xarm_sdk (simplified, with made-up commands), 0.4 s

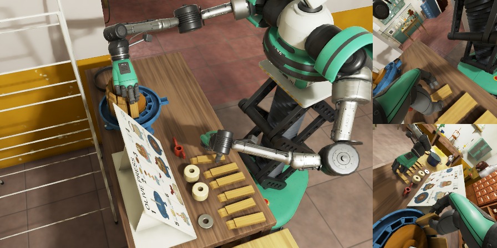R 619 -131 198, 1 1 -100, 15 99 1, 10, tips 15 34 124, 24 58 126, 6 59 126, -10 43 56, -22 42 51. L 414 109 37, 0 0 -100, 34 94 0, 39, tips 15 -20 125, 23 -74 126, 6 -74 125, -10 -40 66, -22 -39 60. Base. Camera 877 710 1018, -33 -59 -74, -88 47 2
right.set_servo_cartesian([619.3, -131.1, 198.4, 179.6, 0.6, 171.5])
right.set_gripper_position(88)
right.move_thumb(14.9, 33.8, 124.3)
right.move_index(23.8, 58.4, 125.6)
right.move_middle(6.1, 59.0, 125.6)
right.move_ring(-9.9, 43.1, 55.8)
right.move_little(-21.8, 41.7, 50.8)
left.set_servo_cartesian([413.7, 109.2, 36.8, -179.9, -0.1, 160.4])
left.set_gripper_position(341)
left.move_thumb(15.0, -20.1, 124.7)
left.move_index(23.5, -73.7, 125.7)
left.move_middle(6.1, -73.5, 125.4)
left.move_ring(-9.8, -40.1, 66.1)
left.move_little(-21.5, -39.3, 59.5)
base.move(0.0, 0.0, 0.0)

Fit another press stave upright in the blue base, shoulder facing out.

right.set_servo_cartesian([619.6, -130.5, 187.6, 179.4, 0.7, 171.5])
right.set_gripper_position(0)
right.move_thumb(16.0, 43.4, 121.6)
right.move_index(22.7, 52.8, 123.8)
right.move_middle(5.6, 55.8, 123.8)
right.move_ring(-10.0, 43.4, 55.6)
right.move_little(-21.1, 40.9, 51.4)
left.set_servo_cartesian([412.7, 109.1, 16.6, -179.9, 0.0, 160.4])
left.move_thumb(15.2, -19.6, 124.6)
left.move_index(23.4, -73.7, 125.6)
left.move_middle(6.1, -73.7, 125.3)
left.move_ring(-10.0, -40.2, 65.5)
left.move_little(-21.4, -39.1, 59.6)
base.move(0.1, 0.1, 0.0)
